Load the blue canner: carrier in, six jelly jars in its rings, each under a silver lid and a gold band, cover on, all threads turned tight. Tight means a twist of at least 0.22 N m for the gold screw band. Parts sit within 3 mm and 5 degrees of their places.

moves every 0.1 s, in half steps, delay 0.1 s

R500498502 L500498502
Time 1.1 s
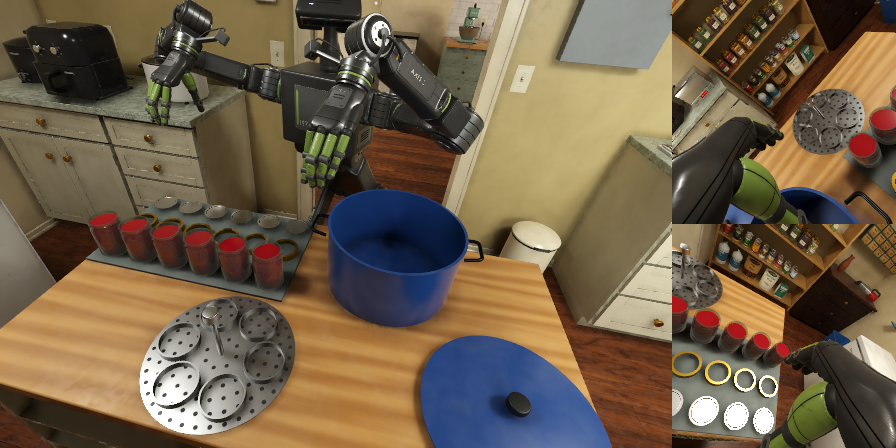C537 R408573454500600499451499413096t515488623i521606624m504606625r487607622l472604602e376554532 L499569386499600500549501587096t515512623i521394624m504394625r487393622l472396602e571564427

R500494502 L500492502
R500480502e500484500 L500480502e498482500
R500464504e500466500 L500464504e500468500
R502450504e500456498 L500450504e498456500
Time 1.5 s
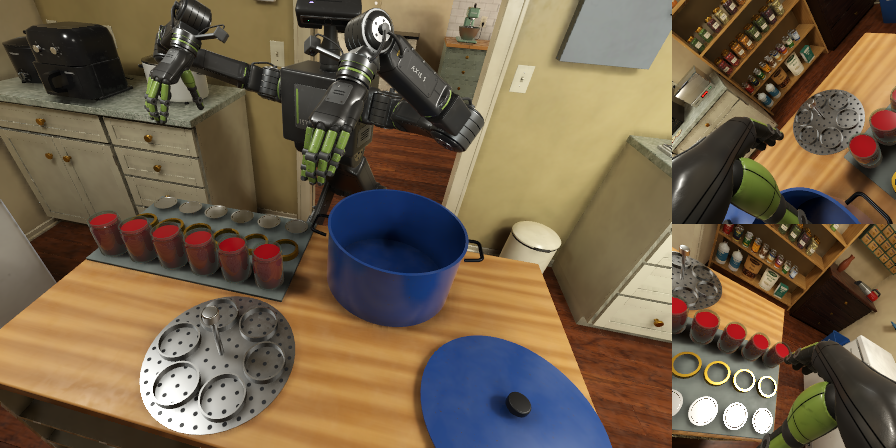C537 R408570454500600499451499413096t515488623i521606624m504606625r487607622l472604602e376553532 L499567386499600500549501587096t515512623i521394624m504394625r487393622l472396602e571563427

R500446504e502454498 L500446502e496454498
R500450502e502456498 L500450502e496456498
R500456502e500458498 L500456504e498458500
R500458502e500460498 L500458504e500458500
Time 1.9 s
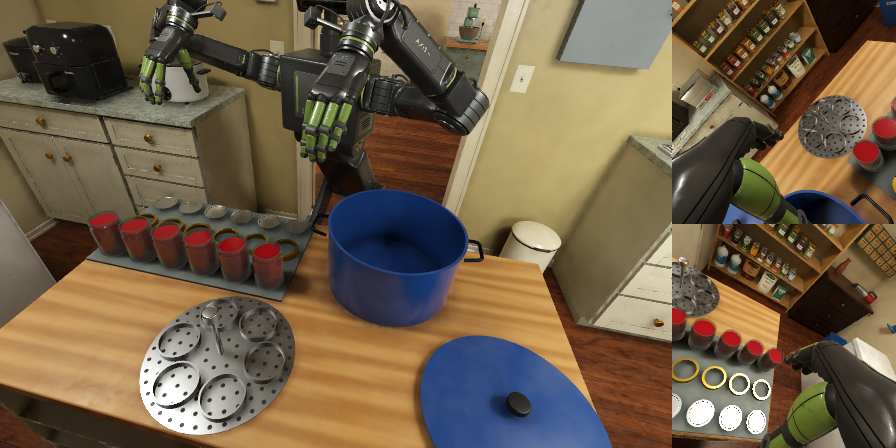C537 R408559454500600499451499413096t515488623i521606624m504606625r487607622l472604602e376543532 L499556386499600500549501587096t515512623i521394624m504394625r487393622l472396602e571553427

R500458502e500460500 L500458502e500460500
R500464502e500464500 L500462502e500464500
R500476504e496470500 L500474504e504470500
R500490504
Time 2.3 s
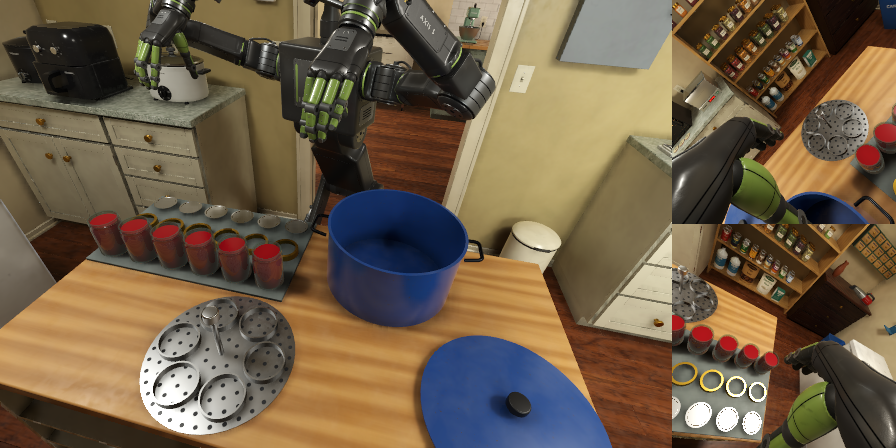C537 R408551454500600499451499413096t515488623i521606624m504606625r487607622l472604602e377534532 L499548386499600500549501587096t515512623i521394624m504394625r487393622l472396602e571544427

hold
L502500502
hold
hold
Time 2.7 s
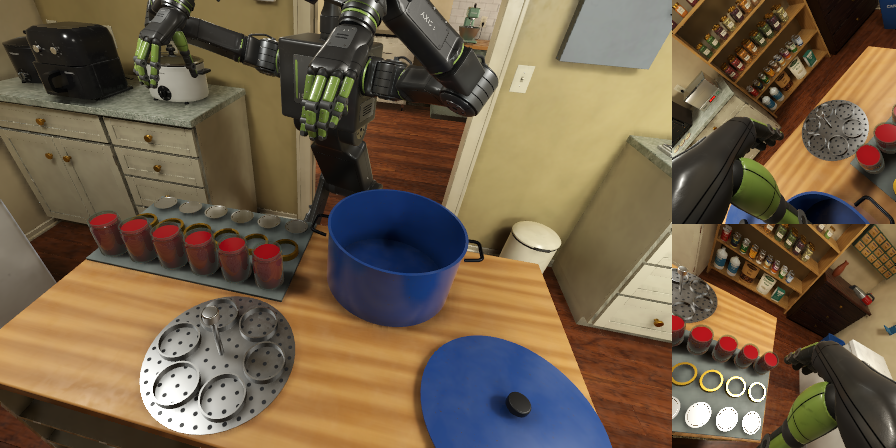C537 R408551454500600499451499413096t515488623i521606624m504606625r487607622l472604602e376532532 L499548386499600500549501587096t515512623i521394624m504394625r487393622l472396602e572543427

B502498502
B508491508
B517480518
B527470528
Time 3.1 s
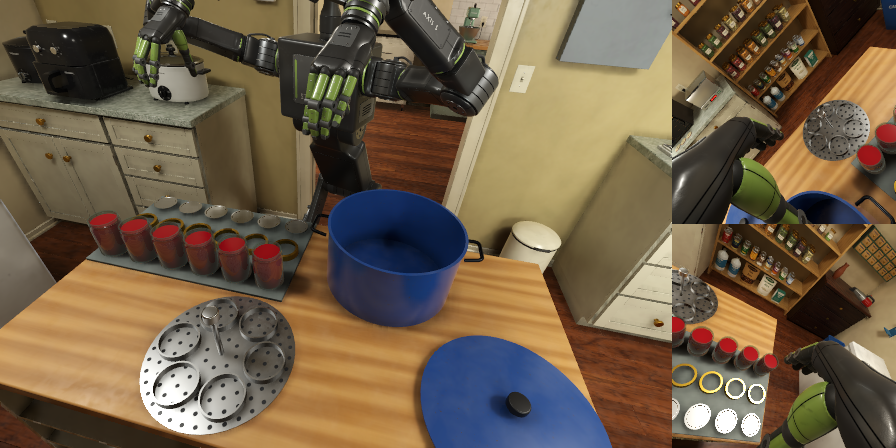C537 R408550452499600499452499412096t515488623i521606624m504606625r487607622l472604602e374532530 L500547386499600500547501588096t515512623i521394624m504394625r487393622l472396602e571542427

B535462535
B539458539
B540457540
B537461537
